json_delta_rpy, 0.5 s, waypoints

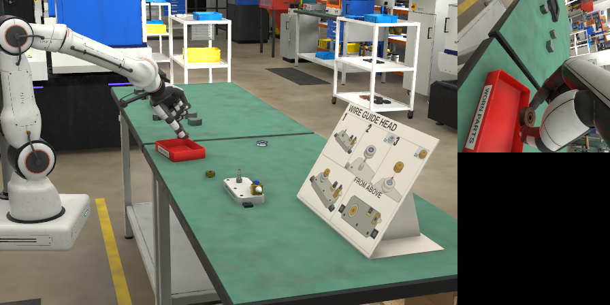R 477 334 76, 53 3 -85, -7 100 0, 21, tips 22 36 176, 22 93 178, 9 64 89, -14 61 80, -31 60 72. Base. Camera 635 -1826 620, 0 96 -27, 100 0 0

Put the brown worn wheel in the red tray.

{"arm": {"position": {"x": 3.3, "y": -17.2, "z": -25.2}, "rotation": {"roll": 0.0, "pitch": 0.0, "yaw": -1.6}, "grip": 0.04, "thumb": {"thumb_x": 1.9, "thumb_y": 23.8, "thumb_z": -6.4}, "index": {"index_x": 3.4, "index_y": -24.5, "index_z": -7.8}, "middle": {"middle_x": 0.0, "middle_y": 0.0, "middle_z": -0.1}, "ring": {"ring_x": -0.4, "ring_y": -0.3, "ring_z": 0.1}, "little": {"little_x": 0.7, "little_y": -0.3, "little_z": 0.5}}}
